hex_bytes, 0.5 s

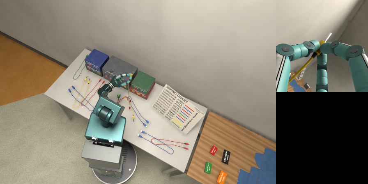R 24 1146 743, 82 -54 17, -9 -43 -90, 6, tips 0 -14 152, 5 3 148, -13 7 152. Base. Camera 2449, 7 88 47, 100 -8 0

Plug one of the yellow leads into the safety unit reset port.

A3E96D8CD7B385F7ECFFF8008137F17E57E47F98297F27F1800800800
